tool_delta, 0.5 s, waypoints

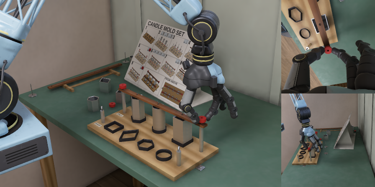R 161 572 1032, 1 100 1, 92 -1 39, 19, tips 0 -23 175, 30 94 176, 0 20 177, -30 95 176. Base. Camera 719, -2 43 90, 100 5 0

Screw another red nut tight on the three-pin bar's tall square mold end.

R500500502500500614485t500515494i500500500m500478491r500500500 B500500500
